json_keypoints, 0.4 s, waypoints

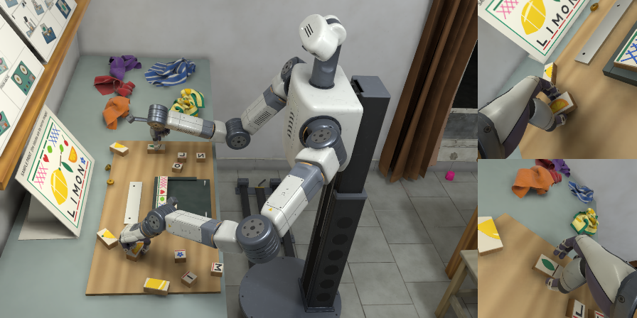R 582 -316 856, 0 0 -100, -1 -100 0, 52, tips 15 13 125, 24 80 126, 6 80 125, -10 40 66, -21 39 60. L 619 232 830, 0 0 -100, -91 42 0, 30, tips 15 -25 124, 23 -70 125, 6 -70 125, -10 -42 56, -22 -42 51. Base. Camera 471 1316 2029, -11 -79 -61, -99 8 7
{"right": {"points": [582.7, -316.2, 976.0, 582.6, -280.4, 856.0, 581.8, -352.3, 856.0], "thumb": [14.8, 13.2, 124.6], "index": [23.6, 80.2, 125.7], "middle": [5.9, 79.8, 125.1], "ring": [-9.9, 40.0, 66.0], "little": [-21.0, 38.7, 59.8]}, "left": {"points": [618.9, 233.1, 950.0, 596.1, 243.0, 830.0, 641.6, 221.9, 830.1], "thumb": [15.0, -25.3, 124.0], "index": [23.4, -70.4, 125.2], "middle": [5.9, -70.4, 124.8], "ring": [-10.5, -42.4, 56.0], "little": [-22.0, -42.0, 51.1]}, "base": [0.0, 0.0, 0.000]}

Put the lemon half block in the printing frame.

{"right": {"points": [582.9, -316.0, 976.1, 582.8, -280.3, 856.0, 582.2, -352.3, 856.2], "thumb": [14.9, 12.9, 124.6], "index": [23.6, 81.2, 125.7], "ring": [-10.0, 40.3, 65.4], "little": [-20.7, 38.6, 59.8]}, "left": {"points": [619.1, 232.9, 956.0, 602.7, 239.9, 836.0, 635.4, 224.8, 836.0], "thumb": [16.0, -41.2, 120.2], "index": [22.4, -62.3, 123.3], "middle": [6.2, -62.4, 122.8], "ring": [-10.5, -43.4, 56.0], "little": [-21.4, -41.3, 51.3]}, "base": [0.0, 0.8, 0.000]}
